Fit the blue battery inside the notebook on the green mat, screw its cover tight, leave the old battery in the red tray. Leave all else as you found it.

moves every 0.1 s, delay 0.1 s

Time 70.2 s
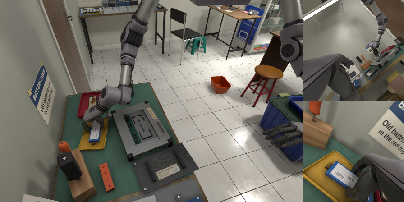C541 R424662387500600500401500488042t514518624i523575625m505575626r488541557l473539552e470576461 L610630345432573492573568509096t515512623i526395624m505394625r484394622l460398603e643571413

R501469500500496500500
R504475500500491500500
R508485501500486500500
R511494501500483500500
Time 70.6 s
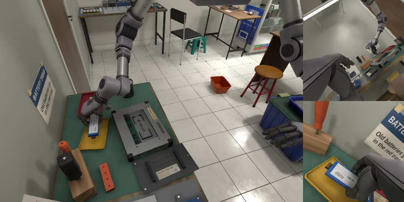C541 R426652387499600500403499476042t514518624i523575625m505575625r488542556l472540552e463570468 L609630345432573492573568509096t515512623i526395624m505394625r484394622l460398603e643571413

R511499501500481500500
R511500501499481500500
R512499501499481500500
R512500501499481500500
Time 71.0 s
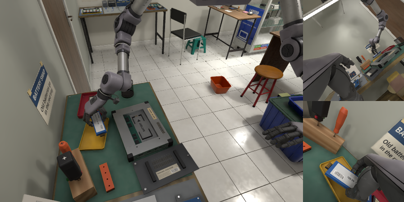C541 R431651387499600499414499450042t514518624i523575625m505575625r488542556l472540552e461567474 L609630345432573492573568509096t515512623i526395624m505394625r484394622l460398603e643571413

R511500500499481500500
R511500500499481500500
R511500501499481500500
R511500501499481500500
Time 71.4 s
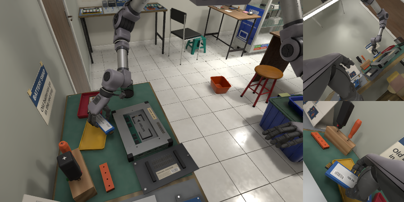C541 R436652388499600498431498427042t514518624i523575625m505575625r488542556l472540552e459564478 L610630345432573492573568509096t515512623i526395624m505394625r484394622l460398603e643571413

R511499502500480500500
R511499501500481500500
R511500501499481500500
R511500501499481500500
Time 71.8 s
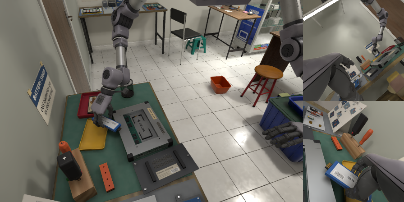C541 R440652388499600497452497412042t514518624i523575625m505575625r488542556l472540552e458561480 L609630345432573492573568509096t515512623i526395624m505394625r484394622l460398603e643571413

R511500501499481500500
R511499500499481500500
R511499501499481499500
R511499501499481499500
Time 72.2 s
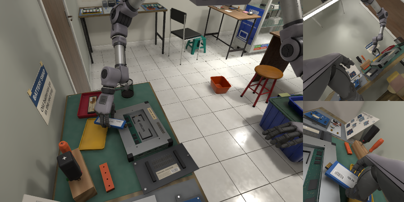C541 R446652388500600495482496402042t514518624i523575625m505575625r488542556l472540552e456559481 L610630345432573492573568509096t515512623i526395624m505394625r484394622l460398603e643571413

R511500501500481500500
R511500500500480500500
R511499500500480500500
R510499501500481500500
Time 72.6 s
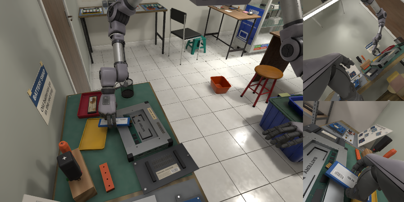C541 R451652389502600495511495401042t514518624i523575625m505575625r488542556l472540552e452556479 L610630345432573492573568509096t515512623i526395624m505394625r484394622l460398603e643571413

R511500501500481499500
R511500501500481499500
R511499500500480499500
R511499501500480499500
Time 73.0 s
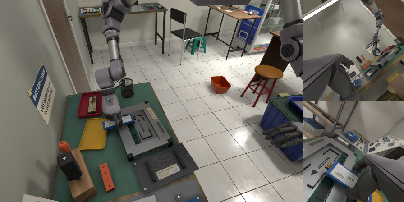C541 R455652389504600495538494408042t514518624i523575625m505575625r488542556l472540552e447551473 L610630345432573492573568509096t515512623i526395624m505394625r484394622l460398603e643571413

R511499501500480499500
R511500501500481499500
R511499500500481499500
R511499500500480499500
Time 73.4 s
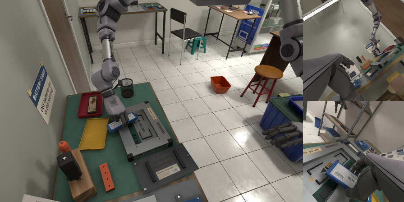C541 R461652389506600496563493423042t514518624i523575625m505575625r488542556l472540552e444550468 L609630345432573492573568509096t515512623i526395624m505394625r484394622l460398603e643571413

R510500501500480499500
R511500501500481499500
R512500501500481500500
R511500500500481500500
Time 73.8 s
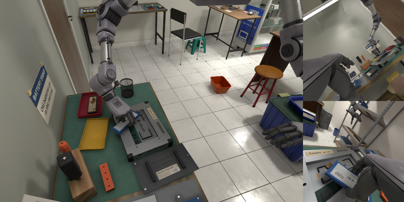C541 R466652390508600498582492444042t514518624i523575625m505575625r488542556l472540552e446554464 L609630345432573492573568509096t515512623i526395624m505394625r484394622l460398603e643571413

R511500500500481499500
R511499500500481499500
R511499501501481499500
R511500501501481499500
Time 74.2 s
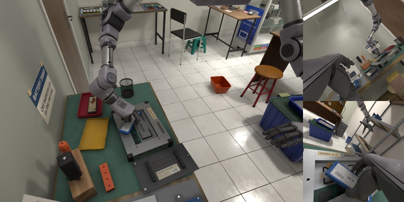C541 R470652390509600500595491470042t514518624i523575625m505575625r488542556l472540552e450560460 L609630345432573492573568509096t515512623i526395624m505394625r484394622l460398603e643571413

R511500500500481500500
R511500500500481500500
R512500500501481499500
R512499500501481499500
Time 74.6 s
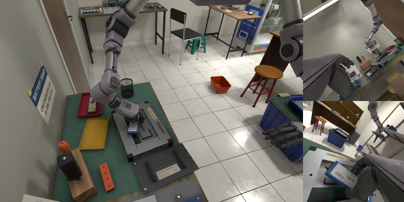C541 R475653390510599503599490498042t514518624i523575625m505575625r488542556l472540552e456567455 L610630345432573492573568509096t515512623i526395624m505394625r484394622l460398603e643571413

R512499500500481500500
R511500500500481500500
R511500500501482500500
R511500500501482499500
